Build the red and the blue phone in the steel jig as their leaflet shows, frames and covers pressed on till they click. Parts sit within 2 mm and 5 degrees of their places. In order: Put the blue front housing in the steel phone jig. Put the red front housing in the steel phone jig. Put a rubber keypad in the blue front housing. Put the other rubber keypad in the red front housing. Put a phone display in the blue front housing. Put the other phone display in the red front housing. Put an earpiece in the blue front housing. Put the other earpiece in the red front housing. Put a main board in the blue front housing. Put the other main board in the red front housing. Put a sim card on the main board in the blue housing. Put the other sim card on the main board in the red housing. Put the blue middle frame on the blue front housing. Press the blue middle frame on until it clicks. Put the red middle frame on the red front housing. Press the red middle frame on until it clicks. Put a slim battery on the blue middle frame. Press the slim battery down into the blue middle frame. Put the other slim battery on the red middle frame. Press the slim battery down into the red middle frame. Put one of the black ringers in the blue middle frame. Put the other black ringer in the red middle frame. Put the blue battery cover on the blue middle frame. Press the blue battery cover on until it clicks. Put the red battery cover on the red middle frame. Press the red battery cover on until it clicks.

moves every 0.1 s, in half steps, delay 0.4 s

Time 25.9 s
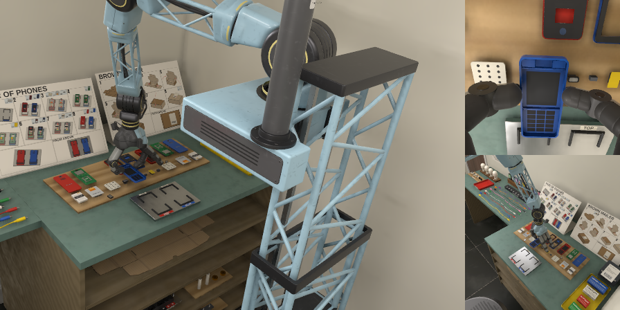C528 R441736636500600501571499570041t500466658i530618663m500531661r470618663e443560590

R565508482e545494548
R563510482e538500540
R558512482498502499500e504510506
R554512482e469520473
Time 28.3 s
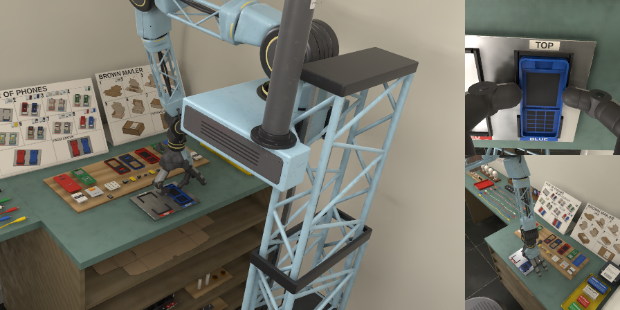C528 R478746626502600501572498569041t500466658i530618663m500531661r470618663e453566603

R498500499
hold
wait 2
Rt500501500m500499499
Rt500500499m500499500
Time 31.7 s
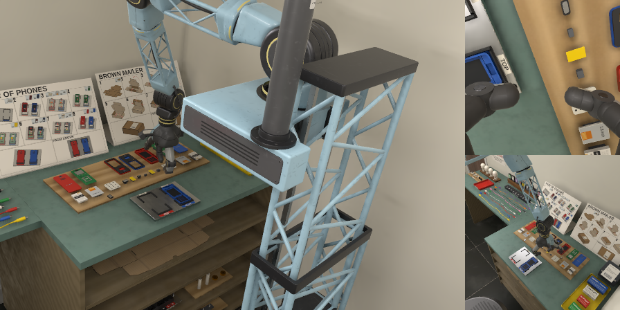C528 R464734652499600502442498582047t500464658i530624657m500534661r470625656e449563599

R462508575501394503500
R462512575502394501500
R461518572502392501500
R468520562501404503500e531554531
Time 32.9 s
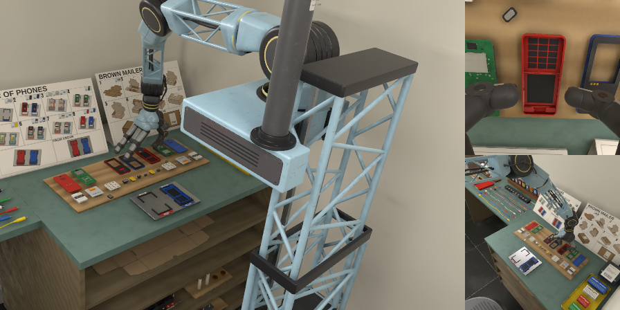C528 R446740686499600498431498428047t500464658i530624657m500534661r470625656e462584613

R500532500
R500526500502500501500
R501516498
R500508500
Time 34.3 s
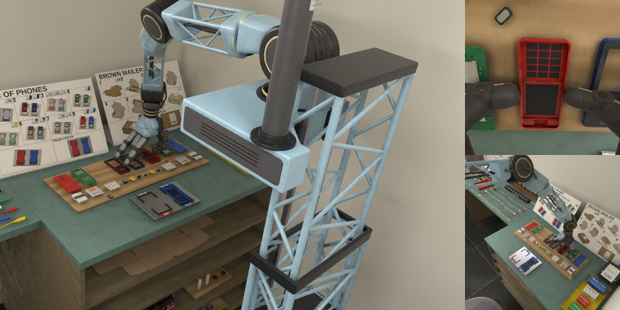C528 R446747686498600500430498429045t500465658i530624657m500533660r470625656e464589613

Ri500496504r500495504
Ri500495504r500495504
Rm500498499r500497502
Rr500498502
hold
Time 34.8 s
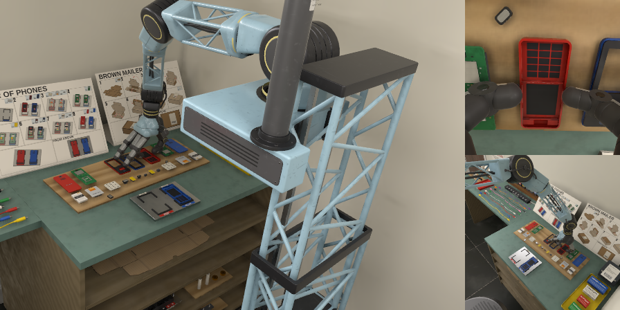C528 R446746686498600500430498429041t500467658i530623658m500531660r470624658e464589613

R500494500i500499501
R500480500
R502468487
R508464466
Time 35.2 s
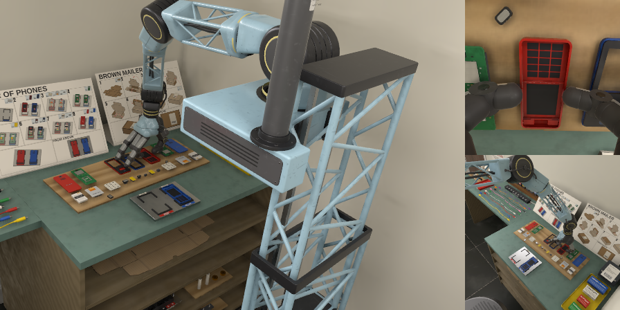C528 R446746686498600500430498429041t500467658i530619661m500531660r470620661e464589613

R514468437
R520472412
R522478395498502499500e478426478
R523484388e485432481
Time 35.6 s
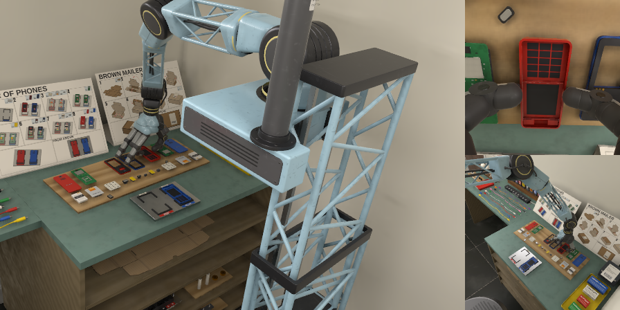C528 R447742684498600500430498429041t500467658i530618662m500531660r470618662e462581613

R523490388e496436489
R526494387e509442500
R527498388498502499500e518454509
R525500389e529462519
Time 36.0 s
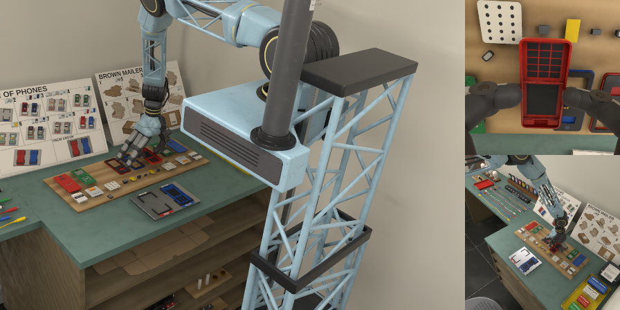C528 R451737666498600500429498429041t500467658i530618662m500531660r470618662e459565610

R525502389
R527506388
R525512389497502501500
R525518389
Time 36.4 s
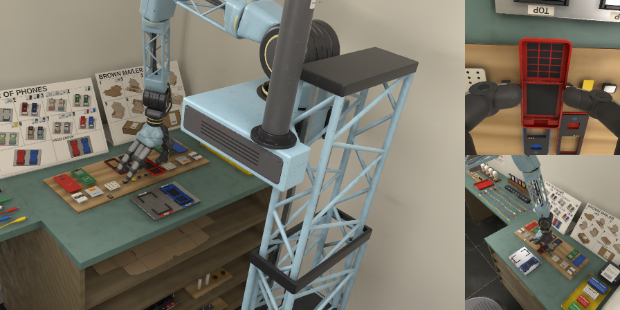C528 R456736643498600500429499430041t500467658i530618662m500531660r470618662e463554612

R519520404
R514522429
R509520455
hold
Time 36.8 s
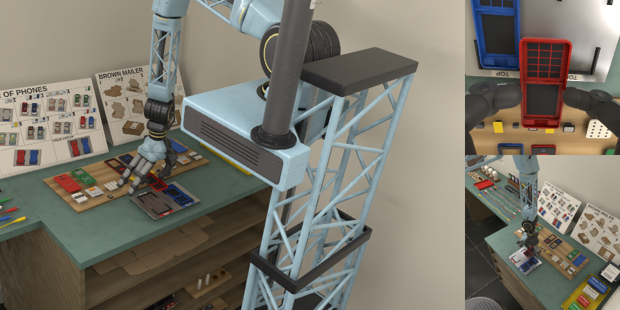C528 R461738620498600500428499431041t500467658i530618662m500531660r470618662e476554622

R502502496
hold
R500500500
R499506502
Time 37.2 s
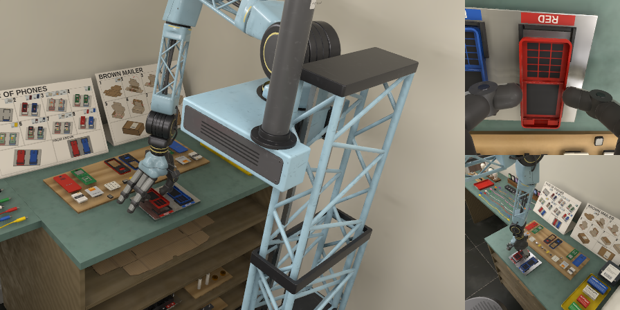C528 R464742606498600499428498431041t500467658i530618662m500531660r470618662e481560626

R502516501
R502520501503502499500
R500516500
R500508500
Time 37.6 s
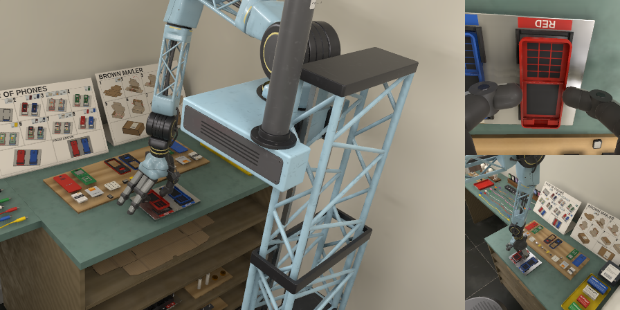C528 R464742606498600499428498431041t500467658i530618662m500531660r470618662e481560626

hold
R500502500
hold
hold
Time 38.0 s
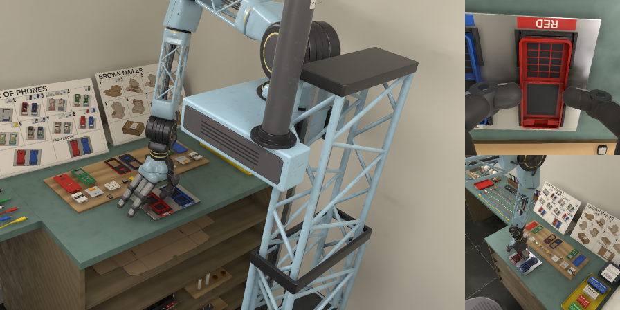C528 R464745606498600500427499431041t500467658i530618662m500531660r470618662e481563627

hold
Rt500501500m500499500
Rt500500499m500499500
Rt500499500m500501500
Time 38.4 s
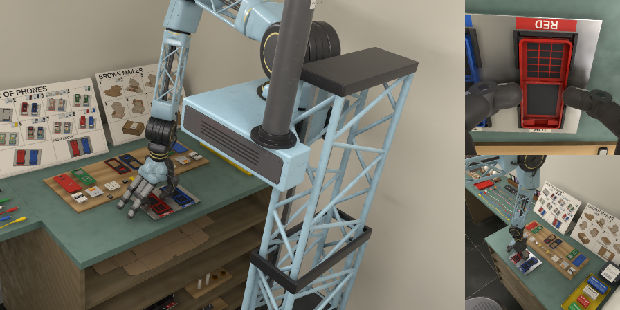C528 R464746606498600500427499431041t500467658i530618662m500531660r470618662e481564627

hold
Rt500498500m500502500
Rt500497500i500503498m500502500r500503497
Ri500505496r500505496
hold
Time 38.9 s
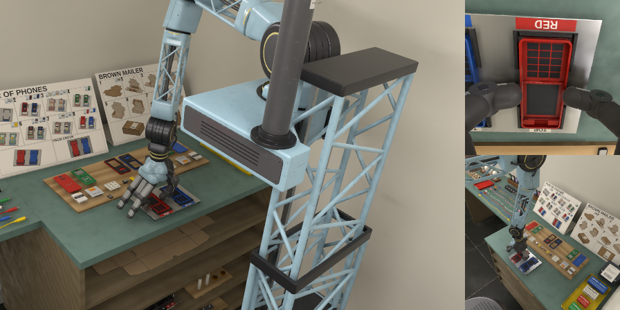C528 R464746606498600500427499431043t500466658i530618662m500532660r470618662e481564627

Ri500503497r500504497
hold
Ri500504496r500501499
Ri500505496
hold
R502494501t500499501i500503497m500499500
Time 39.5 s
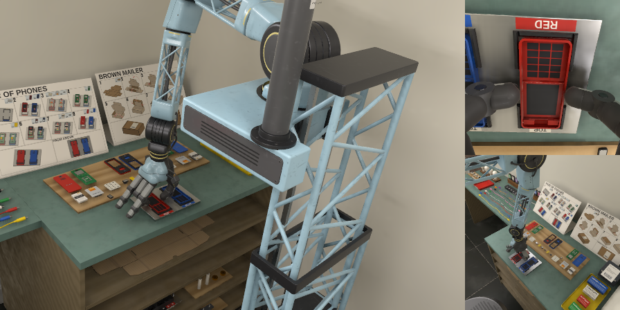C528 R464746606498600500427499431047t500464658i530621660m500534660r470623658e481564627

R502482501t500502500i500499500m500494498r500500499
R502470510500508500500t500501500i500499500m500499500r500502498
R501462525500524500500t500502499i500500501m500496499r500502498e513462502
R502460553500542500500t500501500i500502499m500502501r500505496e521456506
R506462577498558499500
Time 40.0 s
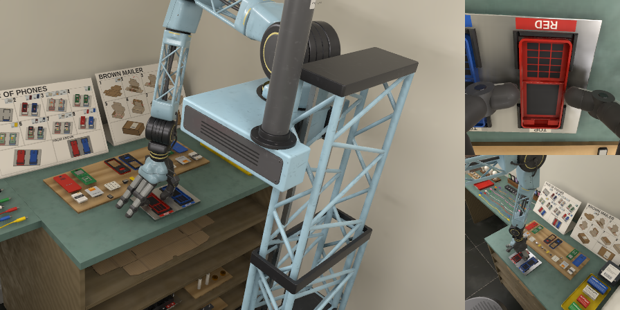C528 R464745606498600500427499431047t500464658i530625657m500533660r470623659e481562627

R508470589498564499500
R506482586500560500500r500501499
R506490581500554500500
R509494583500554500500
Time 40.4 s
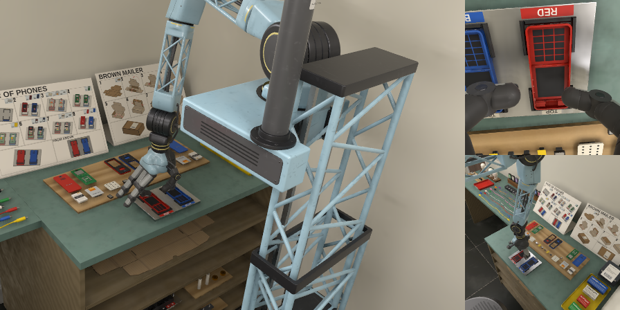C528 R465737614498600501414499448042t500465658i530625656m500531660r470623659e484553627

R506496586500556500500
R507500589501560498500
R508502594501562498500
R510508599501564498500
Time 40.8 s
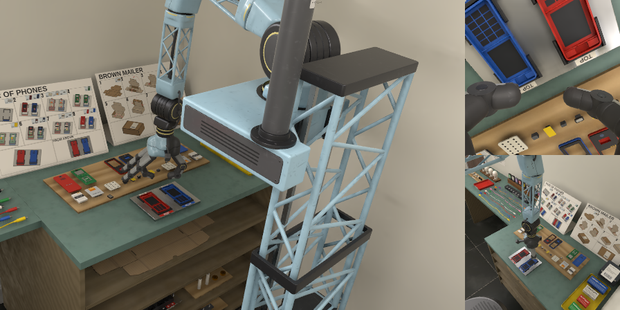C528 R467734632498600500401498489044t500465658i530625657m500532660r470625657e473550619

R509516601500568500500
R507524589500562500500e484572492
R508528569503550499500e494564499
R504524540503532499500e499544502
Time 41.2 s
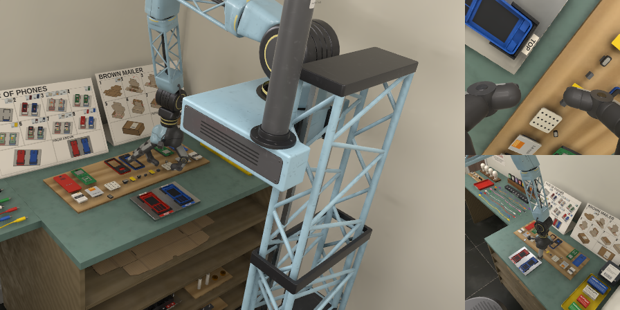C528 R468734651498600501405498532044t500465658i530625657m500532660r470625657e458559608

R502512519502516501500
hold
hold
R501500498
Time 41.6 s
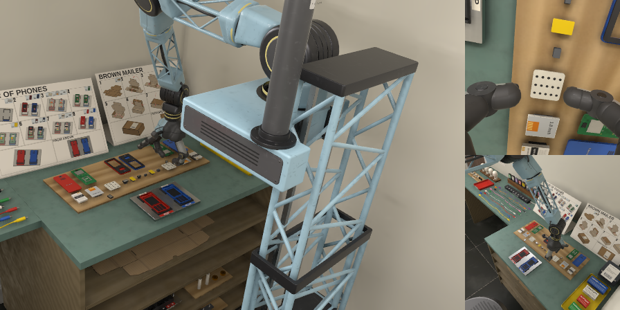C528 R469738667499600501426499567044t500465658i530625657m500532660r470625657e456572607

R503508499
R502524501
R502532501
R502528501501500498500
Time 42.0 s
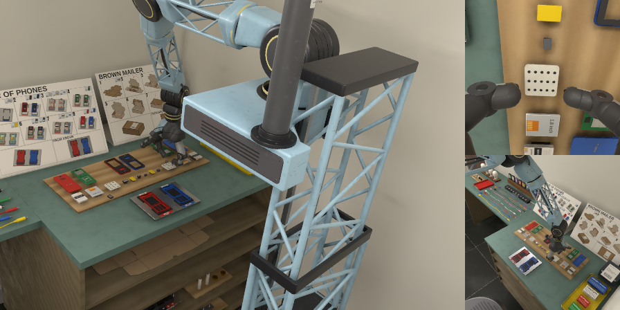C528 R469739669499600501429498570044t500465658i530625657m500532660r470625657e457572608

R500516500
R501510498
R500506500
hold
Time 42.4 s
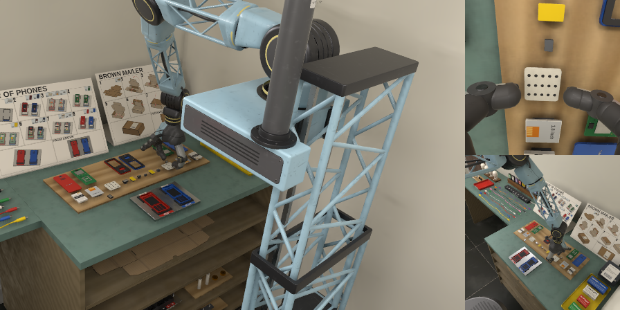C528 R470744669499600501429499570044t500465658i530625657m500532660r470625657e458577609

hold
hold
Rt500505500m500497500
Rt500507500m500495500
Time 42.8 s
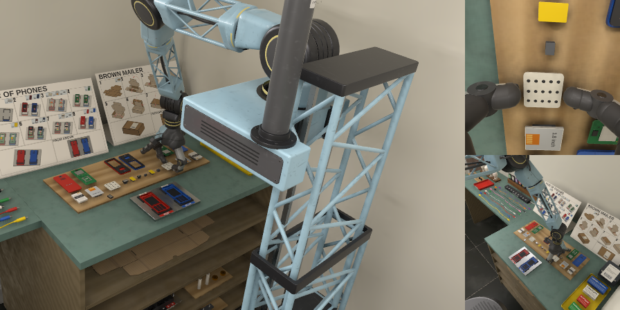C528 R470746669500600501429499570044t500465658i530625657m500532660r470625657e458578609

Rm500495500
Rm500495500
Rt500499500m500499500
Rt500499499i500498502m500498499r500498502
Ri500497503r500497503
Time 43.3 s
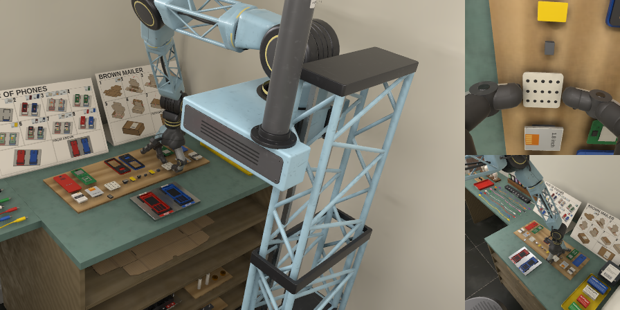C528 R470746669500600502429499570036t500470658i530625657m500529660r470625657e458578609

Rt500501499m500498499
Ri500497502
Rr500498501
Ri500499501
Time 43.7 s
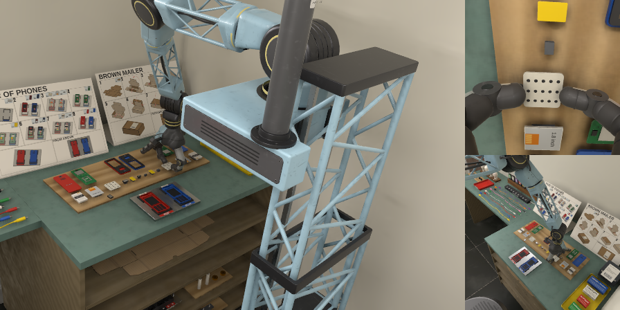C528 R470746669500600502429499570035t500470658i530624657m500528660r470624657e458578609

R500494500i500497502
R500480500r500498502
R503468490
R510464471e493454492
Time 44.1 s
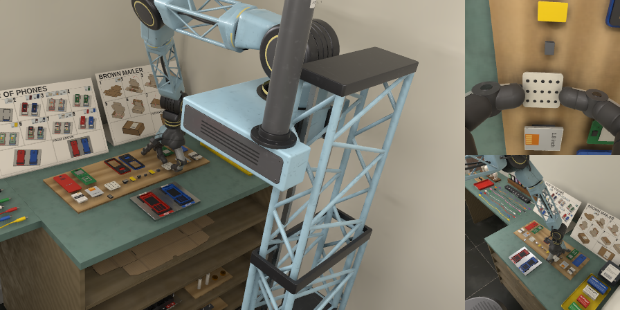C528 R470746669500600502429499570035t500470658i530620660m500527660r470620661e458578609

R517464448e495444493
R526470421500502500500r500500499e504436500
R531476404e519432512
R537488396r500499500e529440519
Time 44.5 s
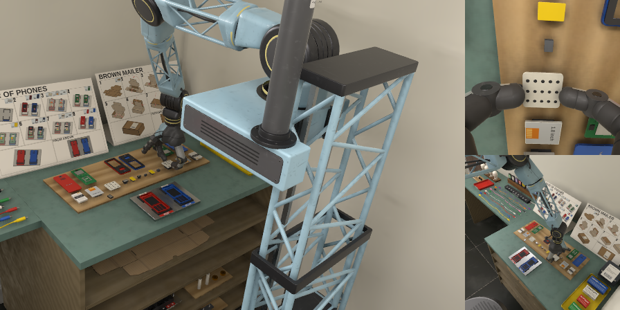C528 R470742667499600502429498570035t500470658i530617663m500527660r470619662e457572608

R534492403498502499500e533454523
R531500413e498480495
R525502421500502500500e461502462
R526510414e438524441
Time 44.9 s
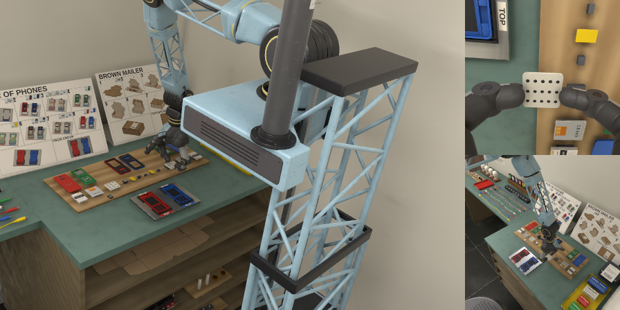C528 R476736651499600502429498571035t500470658i530617662m500527660r470618662e461558610

R530518405500502500500e431542432
R531524417e432552427
R524528440501502498500e445558436
R512522468e468538461
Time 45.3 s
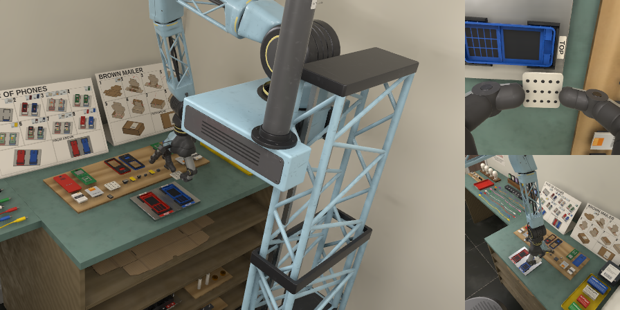C528 R481736633499600503430498572035t500470658i530617662m500527660r470617662e455557605

R505512487e488516485
Re500504500
hold
hold
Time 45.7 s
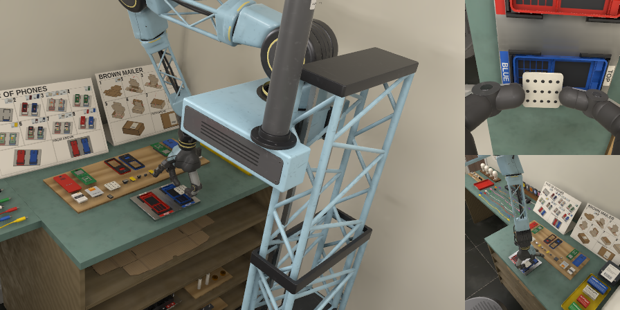C528 R487741617500600503431498572035t500470658i530617662m500527660r470617663e444568592

hold
R498508499
R499518497498500499500
R499518497
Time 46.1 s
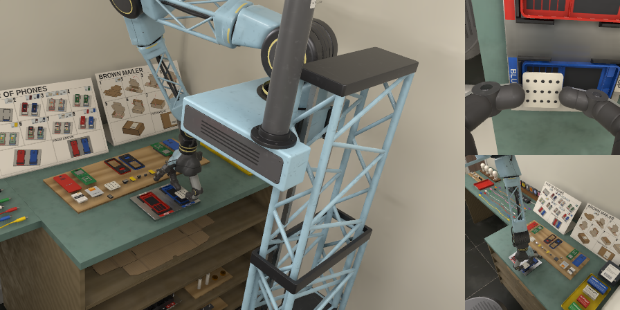C528 R487742617500600503431498573035t500470658i530617662m500527660r470617663e444568592

R500512500
hold
R500502500
hold
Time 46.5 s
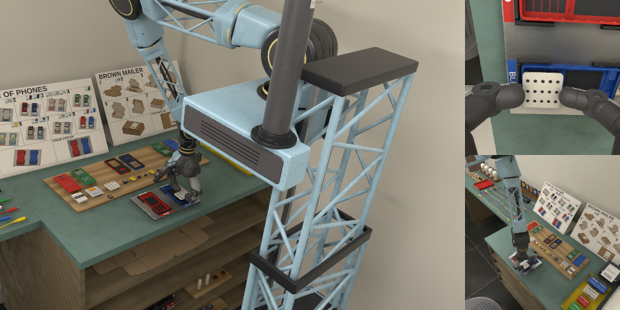C528 R487744617500600502431499572035t500470658i530617662m500527660r470617663e444570593

hold
R500500500t500501500m500499500
Rt500499500m500499500
Rm500501500
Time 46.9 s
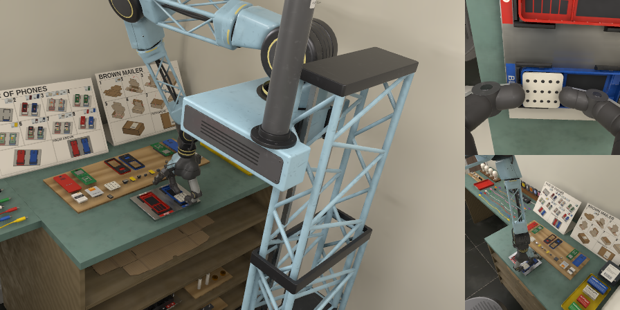C528 R487745617500600502431499573035t500470658i530617662m500527660r470617663e444571593

hold
Rt500498500i500502499m500503500r500502499
Ri500504497r500505497
Ri500505496r500505496
Ri500504496r500504497
Ri500503497r500503497
